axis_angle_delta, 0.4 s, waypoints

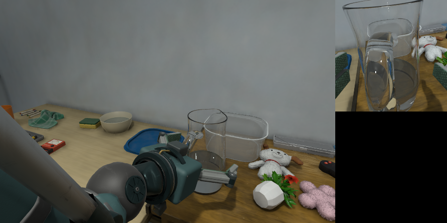R 771 -51 1000, 94 -17 -31, -21 -97 -11, 162. Camera 326 -159 1297, 84 41 -36, 43 -90 -1

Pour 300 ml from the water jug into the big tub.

position: 1.7 -0.4 -0.4; rotation: -0.01 0.07 -1.00 0.2
